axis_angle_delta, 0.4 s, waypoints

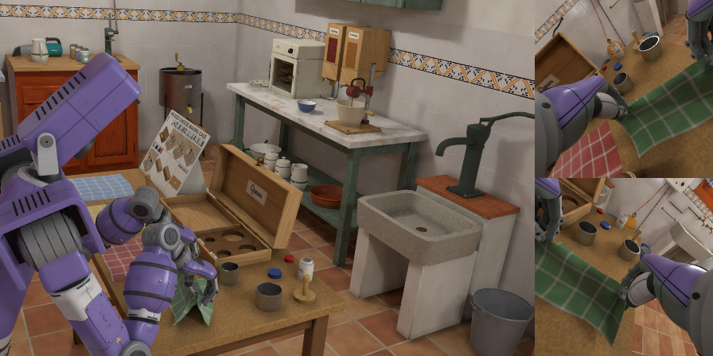R 431 -88 73, -1 0 -100, 99 -12 -1, 0, tips 17 49 120, 21 62 125, 4 58 123, -12 57 121. L 454 89 74, 0 0 -100, -99 13 0, 0, tips 16 -57 121, 21 -70 125, 4 -66 125, -13 -63 122. Base. Camera -67 -1202 877, 49 80 -35, 87 -49 8

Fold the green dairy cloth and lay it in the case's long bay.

right position: 1.7 -0.1 2.4; rotation: -0.01 -0.02 1.00 4.6; thumb: 0.1 1.8 -0.9; index: -0.1 -1.8 -0.7; middle: 0.0 -0.5 -0.2; ring: 0.0 -0.1 0.0
left position: 0.2 0.1 2.4; rotation: -0.02 -0.02 1.00 4.6; thumb: 0.3 -2.3 -1.3; index: -0.1 1.9 -0.6; middle: 0.0 0.7 -0.3; ring: 0.0 -0.1 0.0
base: 0.0 0.0 0.0
